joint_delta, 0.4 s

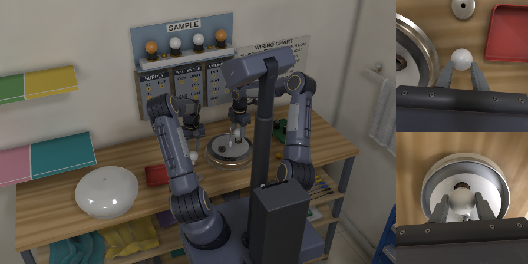R joints 10 41 22 85 -38 66 -77, 533 -195 960, 0 0 -100, -97 -25 0, 46. L joints -18 45 6 86 -27 60 28, 504 46 954, 0 0 -100, 17 99 0, 32. Torso joints 533. Base. Camera -819 460 2042, 77 -26 -58, -34 -94 -3

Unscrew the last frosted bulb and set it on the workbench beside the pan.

R548516582496447532080497 B500500500
